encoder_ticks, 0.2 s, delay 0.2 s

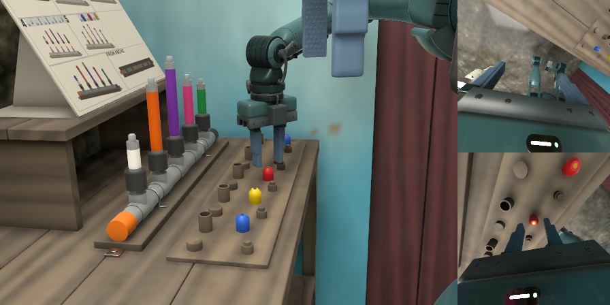R joints 98 75 -113 120 -96 75 -74, 367 -336 53, 0 0 -100, -88 -48 0, 40. L joints 128 54 -98 112 -60 102 -120, 368 224 321, 0 0 -100, 0 -100 0, 110. Torso joints 359. Base. Camera 453 629 365, -1 -96 -29, -100 2 -4
3162,2906,757,3409,952,2905,1206,40,3508,2662,931,3327,1361,3213,685,110,359,0,0,2048

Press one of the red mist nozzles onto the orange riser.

3116,2890,741,3388,917,2855,1211,40,3508,2662,931,3327,1361,3213,685,110,359,0,0,2048
